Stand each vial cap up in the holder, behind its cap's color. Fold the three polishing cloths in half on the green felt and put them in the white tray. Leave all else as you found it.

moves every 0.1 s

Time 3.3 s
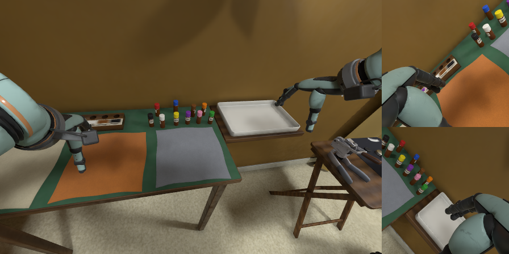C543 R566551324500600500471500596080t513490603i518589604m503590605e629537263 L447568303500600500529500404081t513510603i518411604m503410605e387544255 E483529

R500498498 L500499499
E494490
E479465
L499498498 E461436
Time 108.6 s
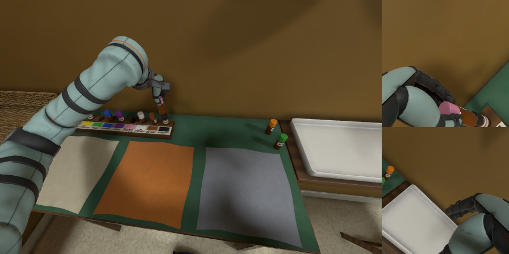C549 R604550284500600500519500598080t513490603i518589604m503590605e631536200 L468576349498600502486502401014t513475604i518449605m503447605e406565300 E512534

L451499510e472504481
L451498510501499501500e474503481
L452500510e476504481
L453504510500499501500e480506481
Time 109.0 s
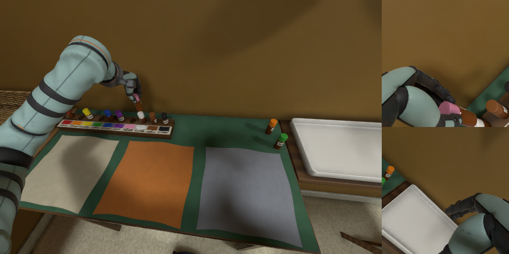C549 R604550284500600500519500598080t513490603i518589604m503590605e631536200 L447576354497600503487502401014t513475604i518449605m503447605e393566291 E512534

L456510509
L469521506t500485495m501506498
L484529503
L494527501
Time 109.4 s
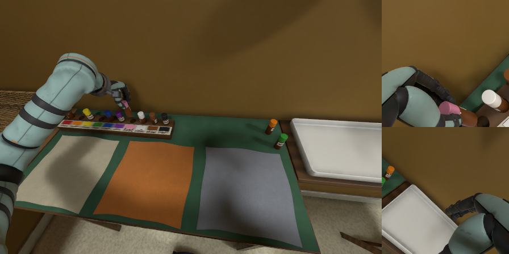C549 R604550284500600500519500598080t513490603i518589604m503590605e631536200 L436586357497600502487502401014t512475604i518449605m503447605e388572283 E512534

L499521499t500487496i500508497
L500514498t500490497i500506498m500505498
L500507499
L500502499
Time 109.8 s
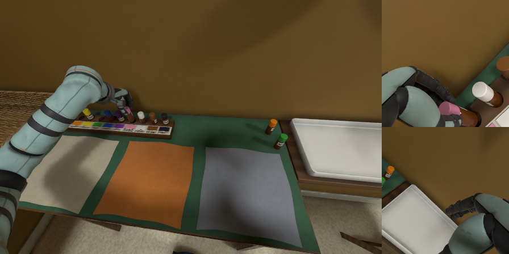C549 R604550284500600500519500598080t513490603i518589604m503590605e631536200 L436592357497600502487502401015t512475604i518449605m503447605e388576281 E512534

hold
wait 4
L501499499
hold
hold
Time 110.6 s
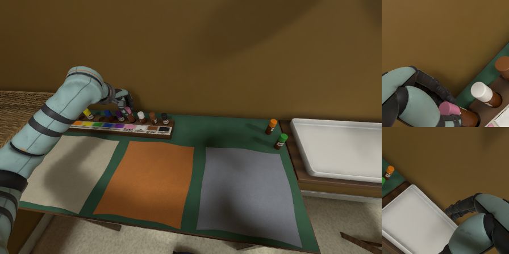C549 R604550284500600500519500598080t513490603i518589604m503590605e631536200 L436593357497600502487502401015t512475604i518449605m503447605e388576281 E512534

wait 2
L500500500
L500502500
L500503499
L500504499
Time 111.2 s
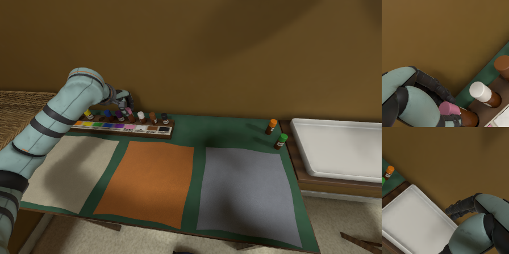C549 R604550284500600500519500598080t513490603i518589604m503590605e631536200 L436594357497600502487502401015t512475604i518449605m503447605e388577281 E512534

L500504499
L500504499
L499504499
L499504499
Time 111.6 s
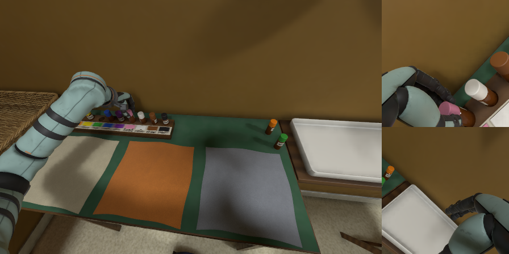C549 R604550284500600500519500598080t513490603i518589604m503590605e631536200 L436596357497600502487502401015t512475604i518449605m503447605e389578280 E512534

L500504499
L500504499
L500503499
L500502499
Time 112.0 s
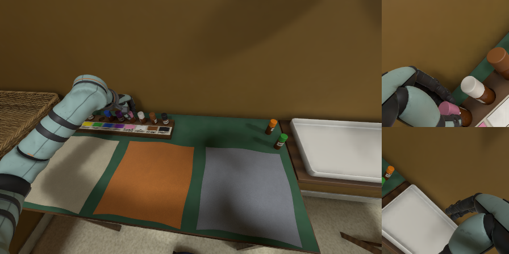C549 R604550284500600500519500598080t513490603i518589604m503590605e631536200 L436598357497600502487502401014t512475604i518450605m503447605e389579280 E512534

L499502499t502488497i499507498m501506498
L499499499t502486496i499508497m501507497
Lt502485496
hold
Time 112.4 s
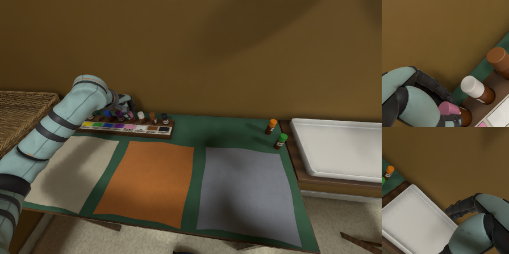C549 R604550284500600500519500598080t513490603i518589604m503590605e631535200 L436598357496600502487502401014t512475604i518450605m504447605e389579279 E512534

hold
L500499499
hold
Lt501490497i499505498m500504498
Lt500498500i500501500m500501500
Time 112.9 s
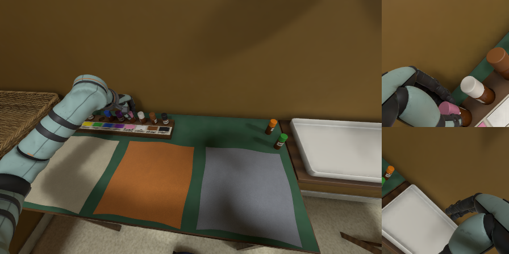C549 R604550284500600500519500598080t513490603i518589604m503590605e631536200 L436598357496600502487502401015t512475604i517449605m504447605e389579280 E512534

Lt500501500i500499500m500499500
Lt500501500i500499500m500499500
Lt500502500i500498500m500498500
Lt500502500i500497500m500497500
Lt500507500i500491500m500493500
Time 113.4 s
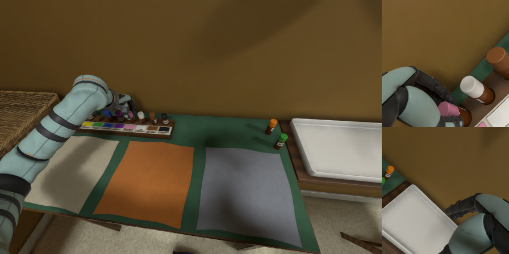C549 R604550284500600500519500598080t513490603i518589604m503590605e631535200 L436598357497600502487502401020t512478605i518447605m503444605e389579279 E512534

Lt501510500i500488500m500490500
hold
Li500494500
Lt500502500
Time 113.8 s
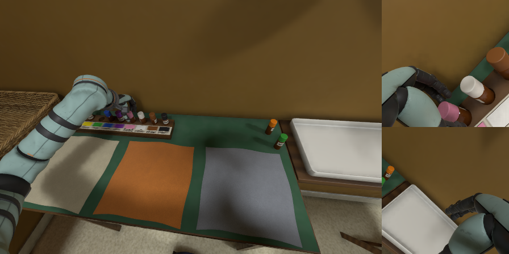C549 R604550284500600500519500598080t513490603i518589604m503590605e631536200 L436598357497600502487502401039t513487605i518435605m503435605e389579279 E512534

hold
hold
hold
L499492499
L499484499
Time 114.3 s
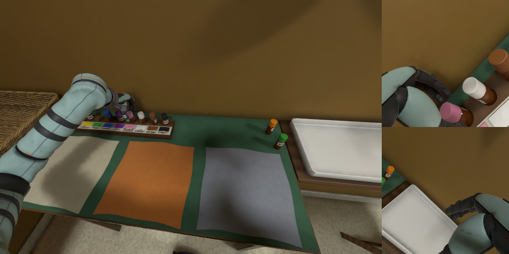C549 R604550284500600500519500598080t513490603i518589604m503590605e631536200 L436596357497600502487502401041t513488605i518435605m503435605e389579280 E512534

L500477499
L503472499
L516473497
L530478495
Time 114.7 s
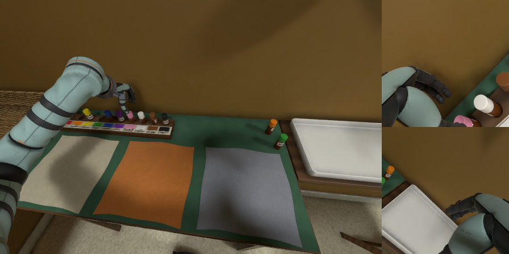C549 R604550284500600500519500598080t513490603i518589604m503590605e631536200 L441586356497600502487502401041t513488605i518435605m503435605e389573284 E512534

L542487494500501500500
L547494494500502499500e528503522
L549498493500504499500
L550499493500504499500
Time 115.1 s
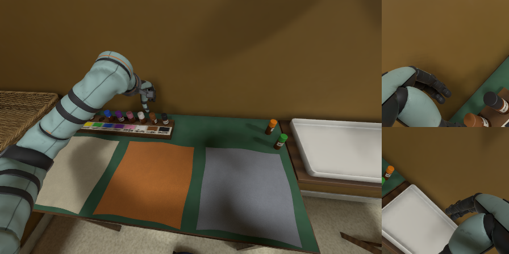C549 R604550284500600500519500598080t513490603i518589604m503590605e631535200 L462584354497600502484502401041t513488605i518435605m503435605e400572293 E512534

L549498493500504499500
L549498493499504499500
L549498493499504499500
L548498493500504499500e539503514
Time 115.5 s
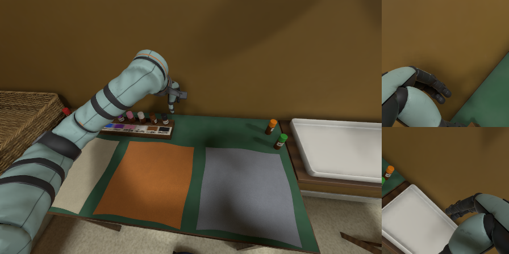C549 R604550284500600500519500598080t513490603i518589604m503590605e631536200 L484584352498600501478501402041t513488605i518435605m503435605e415571302 E512534

L548499493500504499500
L549499492500504499500
L549498492500505499500
L548498493500505499500
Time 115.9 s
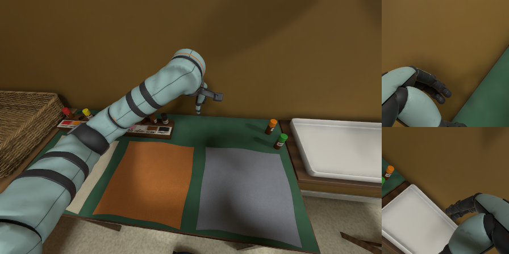C549 R604550284500600500519500598080t513490603i518589604m503590605e631535200 L506584349498600501472500404041t513488605i518435605m503435605e432571306 E512534

L548498493500504499500
L548498493500504498500
L548499493500504498500
L548499493500504499500
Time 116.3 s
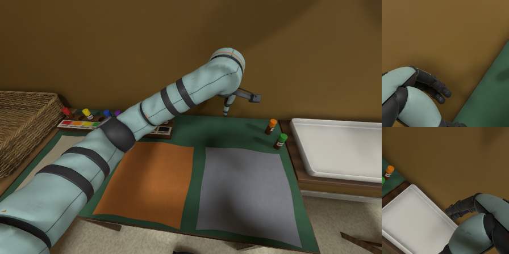C549 R604550284500600500519500598080t513490603i518589604m503590605e631535200 L528584346499600500466500406041t513488605i518435605m503435605e450568307 E512534

L547498493500504499500
L547498493500504498500
L548498493501503498500
L548499494501502499500
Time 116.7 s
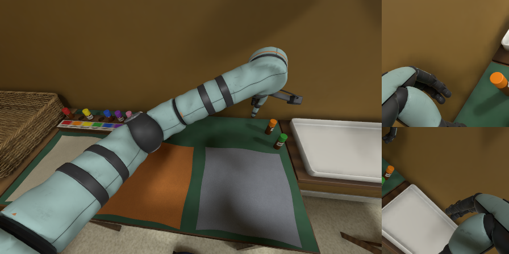C549 R604550284500600500519500598080t513490603i518589604m503590605e631535200 L549584343499600500462499408041t513488605i518435605m503435605e469563304 E512534

L547502494
L543508494
L529518495
L513527497e511500492
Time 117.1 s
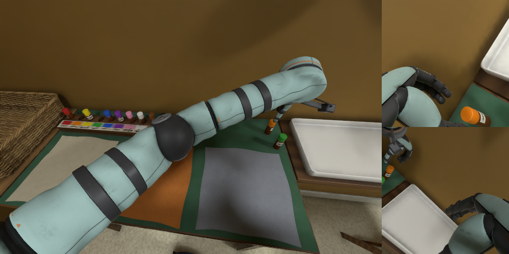C549 R604550284500600500519500598080t513490603i518589604m503590605e630535200 L565590341499600500461499408041t513488605i518435605m503435605e485557296 E512534

L503527500e501501499
L499521501e499502500
L498514500e499503499
L498507499
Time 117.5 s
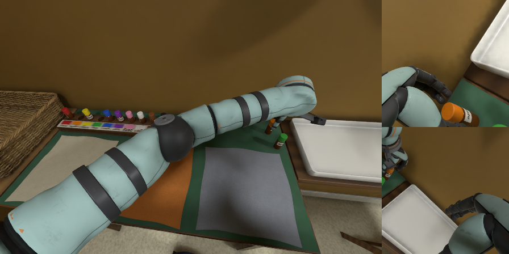C549 R604550284500600500519500598080t513490603i518589604m503590605e631535200 L566599342500600500461500408041t513488605i518435605m503435605e486557296 E512534

L498502498
hold
hold
hold
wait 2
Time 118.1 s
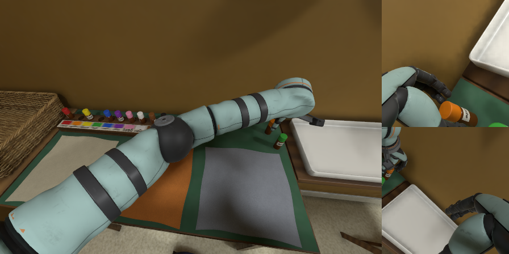C549 R604550284500600500519500598080t513490603i518589604m503590605e631535200 L566600342500600500461500408041t513488605i518435605m503435605e485558296 E512534

L497498499
hold
hold
hold
Lt500494500i500505500m500505500
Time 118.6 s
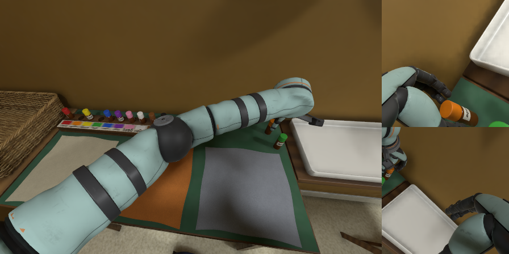C549 R604550284500600500519500598080t513490603i518589604m503590605e631535200 L566600342500600500461500408040t513488605i518435605m503435605e485558296 E512534

hold
Lt500494499
Lt500495499i500504500m500505500
Lt500496500i500504500
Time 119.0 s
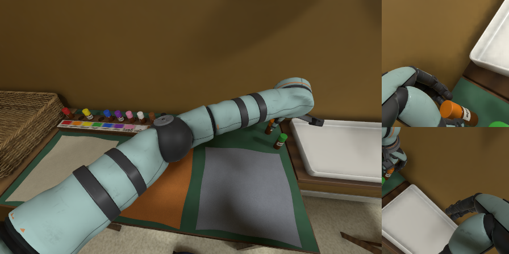C549 R604550284500600500519500598080t513490603i518589604m503590605e631535200 L566600342500600500461500408027t513481604i518441605m503441605e485558296 E512534

Lt500497500i500504500m500505500
Lt500497500i500504500m500505500
Lt500496500i500504500m500505500
Li500504500m500505500
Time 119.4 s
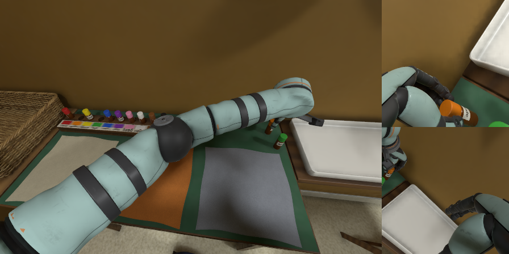C549 R604550284500600500519500598080t513490603i518589604m503590605e631535200 L566600342500600500461500408019t513477604i518445605m504447605e485558296 E512534

Lt500496500i500504500m500505500
Lt500501500i500505500m500499500
Lt500494498i500502499m500501499
Lt501488496i500505498m500503498
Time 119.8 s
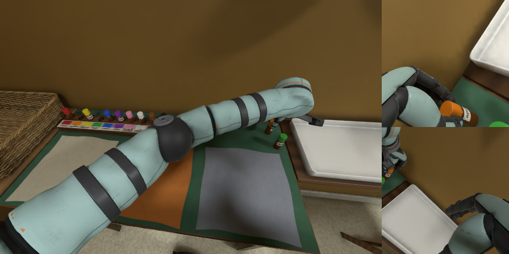C549 R604550284500600500519500598080t513490603i518589604m503590605e631535200 L566600342500600500461500408017t513477604i518447605m503447605e485558296 E512534

Lt501484495i499506497m500505498
Lt501489497i499506498m500504498
Lm500504499
Li500507498
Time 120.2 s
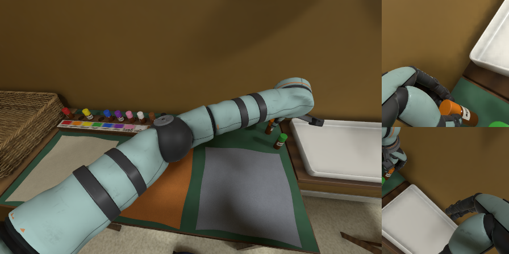C549 R604550284500600500519500598080t513490603i518589604m503590605e631535200 L566600342500600500461500408015t513475604i517447605m503448605e485558296 E512534

hold
hold
L498492499
L498484498
